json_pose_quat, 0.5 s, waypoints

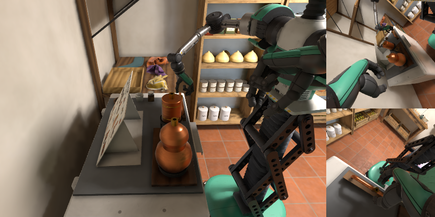R 374 -328 979, 25 -4 -97, -96 14 -25, 42, tips 15 18 124, 23 75 125, 6 75 125, -10 40 66, -21 39 59. L 401 384 1339, 42 5 -90, -13 99 0, 22, tips 15 -28 124, 24 -65 125, 7 -65 125, -10 -40 66, -21 -39 60. Base. Camera 654 693 1564, -13 -82 -55, -99 16 0
{"right": {"position": [0.374, -0.328, 0.979], "rotation": [0.081, -0.650, 0.750, -0.096], "gripper": 0.042, "thumb": [0.015, 0.018, 0.124], "index": [0.023, 0.075, 0.125], "middle": [0.006, 0.075, 0.125], "ring": [-0.010, 0.040, 0.066], "little": [-0.021, 0.039, 0.059]}, "left": {"position": [0.401, 0.384, 1.339], "rotation": [0.218, -0.062, 0.974, 0.012], "gripper": 0.022, "thumb": [0.015, -0.028, 0.124], "index": [0.024, -0.065, 0.125], "middle": [0.007, -0.065, 0.125], "ring": [-0.010, -0.040, 0.066], "little": [-0.021, -0.039, 0.060]}, "base": [0.000, 0.000, 0.000]}

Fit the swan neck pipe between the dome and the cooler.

{"right": {"position": [0.378, -0.329, 0.938], "rotation": [0.080, -0.650, 0.750, -0.096], "gripper": 0.027, "thumb": [0.015, 0.026, 0.124], "index": [0.023, 0.066, 0.125], "middle": [0.006, 0.066, 0.125], "ring": [-0.010, 0.040, 0.067]}, "left": {"position": [0.402, 0.385, 1.339], "gripper": 0.021, "ring": [-0.010, -0.040, 0.065], "little": [-0.021, -0.039, 0.059]}}
